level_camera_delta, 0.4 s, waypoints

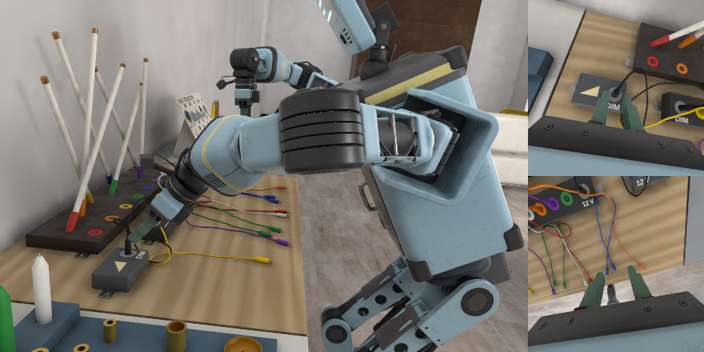R -42 195 1257, 9 100 -1, 14 0 99, 42. L -220 341 710, -64 77 4, 7 1 100, 23. Base. Camera 421, 2 27 96, 100 -9 0

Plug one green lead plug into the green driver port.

R540541383492516463500 L544408480498500467510 B500500500
